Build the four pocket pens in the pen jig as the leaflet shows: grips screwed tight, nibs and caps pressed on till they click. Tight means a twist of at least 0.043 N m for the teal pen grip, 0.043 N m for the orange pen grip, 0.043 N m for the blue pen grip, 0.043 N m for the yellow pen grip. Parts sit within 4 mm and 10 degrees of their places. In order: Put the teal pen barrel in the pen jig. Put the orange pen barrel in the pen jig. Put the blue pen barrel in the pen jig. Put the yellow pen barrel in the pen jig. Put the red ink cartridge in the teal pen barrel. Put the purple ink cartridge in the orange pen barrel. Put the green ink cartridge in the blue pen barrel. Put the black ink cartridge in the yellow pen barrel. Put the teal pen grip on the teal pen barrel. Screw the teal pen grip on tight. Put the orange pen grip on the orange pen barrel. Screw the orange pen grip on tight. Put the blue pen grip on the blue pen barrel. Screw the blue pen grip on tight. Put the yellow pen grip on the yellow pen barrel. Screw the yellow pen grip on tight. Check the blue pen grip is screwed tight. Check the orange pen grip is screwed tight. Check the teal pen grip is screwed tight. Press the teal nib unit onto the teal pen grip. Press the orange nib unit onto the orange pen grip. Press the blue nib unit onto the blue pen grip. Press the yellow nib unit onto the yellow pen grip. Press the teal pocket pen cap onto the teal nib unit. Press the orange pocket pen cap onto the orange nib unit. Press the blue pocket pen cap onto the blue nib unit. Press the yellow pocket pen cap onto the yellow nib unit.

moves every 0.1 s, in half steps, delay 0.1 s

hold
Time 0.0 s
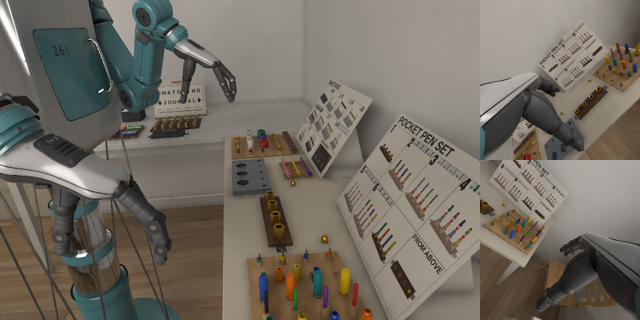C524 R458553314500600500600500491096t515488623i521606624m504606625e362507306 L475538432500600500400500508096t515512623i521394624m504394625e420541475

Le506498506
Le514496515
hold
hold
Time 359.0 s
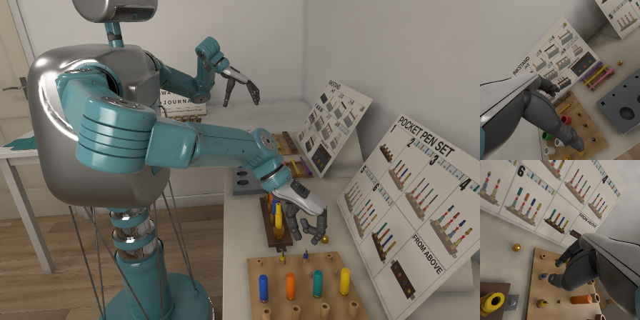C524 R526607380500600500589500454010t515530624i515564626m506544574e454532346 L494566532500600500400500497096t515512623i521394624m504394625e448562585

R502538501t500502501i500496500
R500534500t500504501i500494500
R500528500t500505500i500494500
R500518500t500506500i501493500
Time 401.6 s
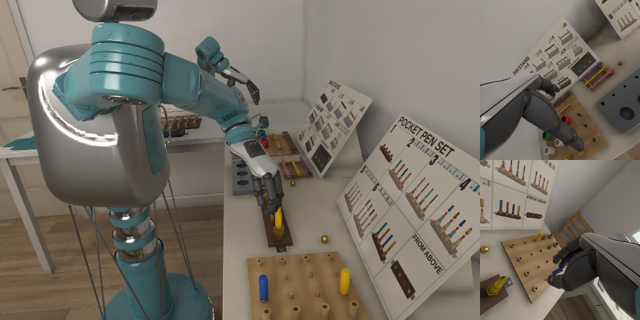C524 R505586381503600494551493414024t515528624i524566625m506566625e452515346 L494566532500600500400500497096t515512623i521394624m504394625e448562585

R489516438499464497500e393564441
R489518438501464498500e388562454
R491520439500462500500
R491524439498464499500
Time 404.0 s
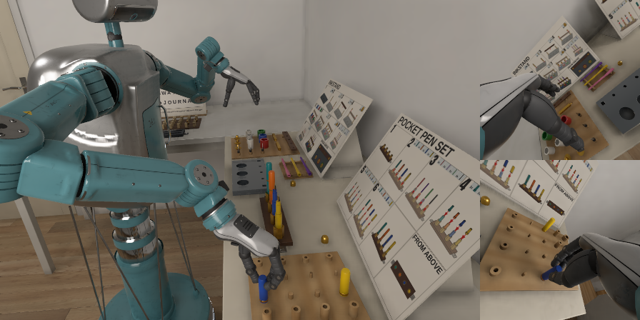C524 R501609356507600496588492453011t515534624i524558626m506561625e419532335 L494566532500600500400500497096t515512623i521394624m504394625e448562585

Rt501511496i499495498m500495498
R500496500i499494498
R500482500t501509497
R502468501m500494498
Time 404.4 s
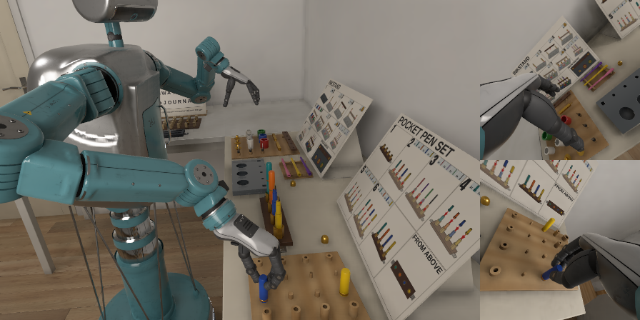C524 R501607356507600496588492453008t515536624i524557625m506561625e418532334 L494566532500600500400500497096t515512623i521394624m504394625e448562585

R500458504
R501452510
R506448526
R511446550
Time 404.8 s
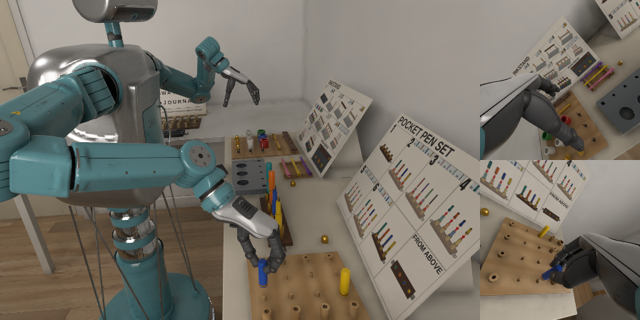C524 R501597359507600496588492453008t515535624i524557625m507560625e416532334 L494566532500600500400500497096t515512623i521394624m504394625e448562585

R513446570500500500500
R516448581
R517450586
R518452589
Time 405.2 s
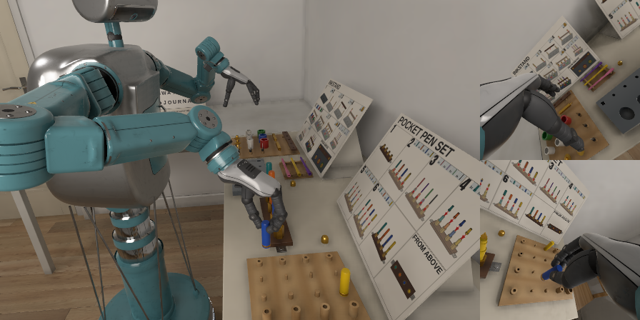C524 R505585375507600496588492453008t515535624i524557625m507560625e429527336 L494566532500600500400500497096t515512623i521394624m504394625e448562585

R517456591
R517460591
R519462592
R518466593t502510497
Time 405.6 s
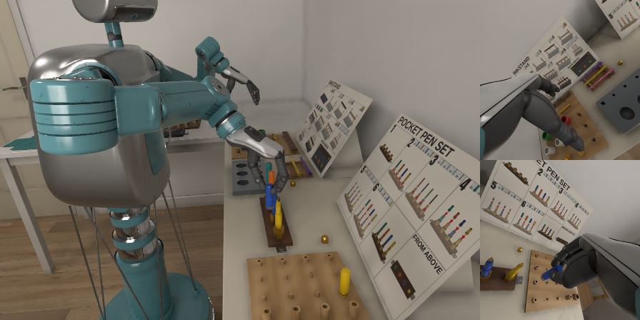C524 R509576395507600496588492453008t515535624i524557625m507560625e450520344 L494566532500600500400500497096t515512623i521394624m504394625e448562585

R517472591
R517480586
R515492571
R510506552
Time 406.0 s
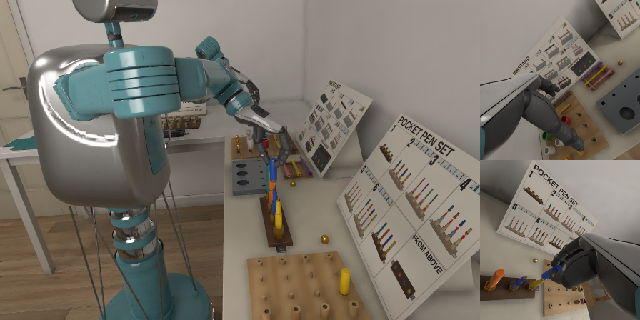C524 R513572413507600496588492453008t516535624i524557625m507560625e466515357 L494566532500600500400500497096t515512623i521394624m504394625e448562585

R505518528
R501522510
R500516500
hold
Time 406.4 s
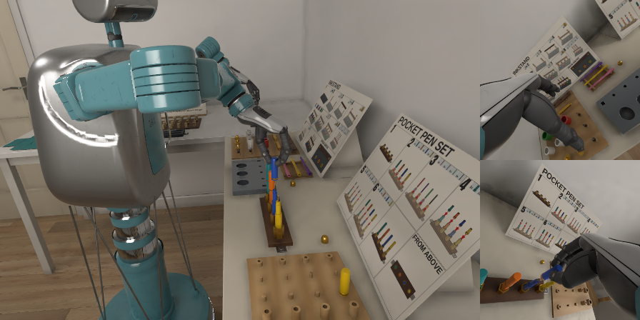C524 R513576417507600496588492453008t516535624i524557625m507560625e470516361 L494566532500600500400500497096t515512623i521394624m504394625e448562585

hold
hold
R499502502
R498506503
R499510502
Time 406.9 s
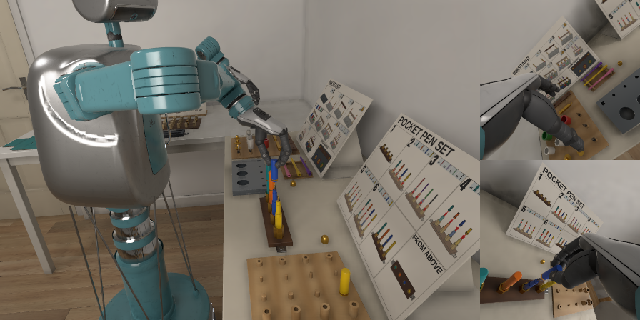C524 R513576417507600496588492453008t516535624i524557625m507560625e470517361 L494566532500600500400500497096t515512623i521394624m504394625e448562585

R500510500
R500510500
R500512500
R500512500
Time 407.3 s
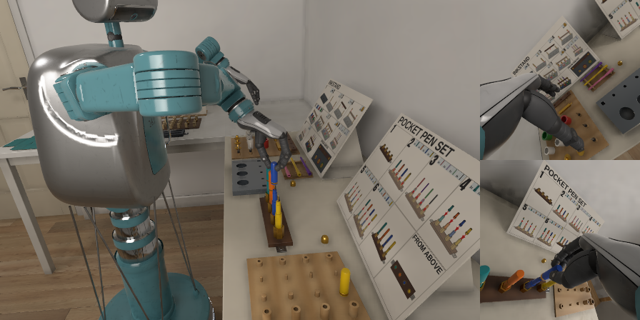C524 R513579417507600496588492453008t516535624i524557625m507560625e470518361 L494566532500600500400500497096t515512623i521394624m504394625e448562585

R500512500
R500512500
R500510500
R500508500501508498500
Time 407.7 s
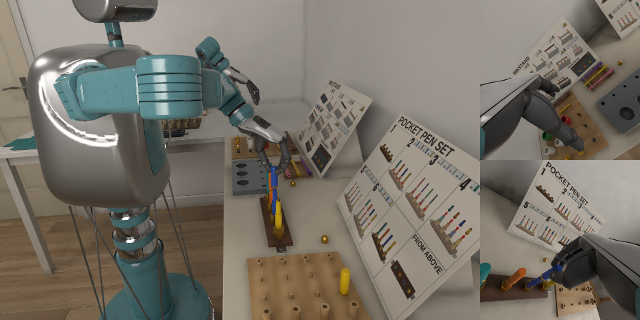C524 R513581417507600496588492453008t516535624i524557625m507560625e470519361 L494566532500600500400500497096t515512623i521394624m504394625e448562585

R499508502501524498500
R501506503500534500500
R502504501499536502500
R500504500500536500500e522498534
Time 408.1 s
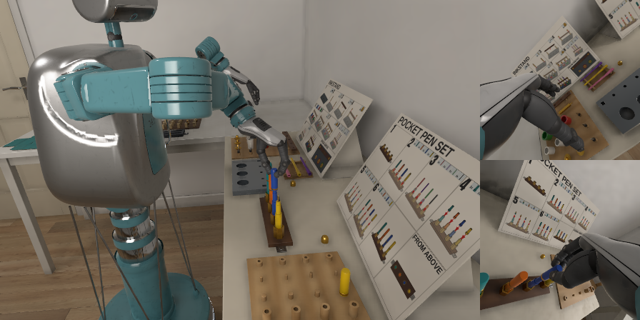C524 R513583417506600495576492435008t516535624i524557625m507560625e475521367 L494566532500600500400500497096t515512623i521394624m504394625e448562585

R500506500498536499500e522486538
R502504501498538499500e521480540
R502504501500538500500e518484536
R502506501500536500500e517486535
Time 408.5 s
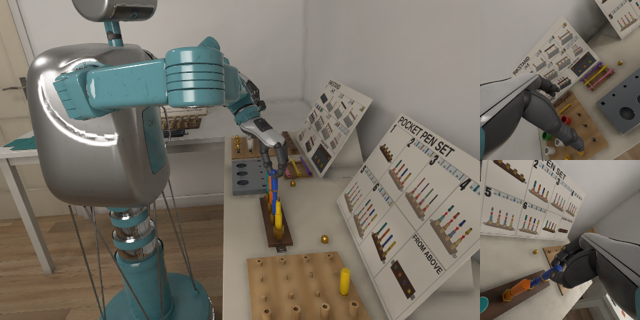C524 R513584418505600493555492417008t516535624i524557625m507560625e479518375 L494566532500600500400500497096t515512623i521394624m504394625e448562585

R500504500499536502500e514482536
R500502500500536500500e511478537
R500504500500536500500e511482534
R502506501500536500500t502509498m499494497e510486531
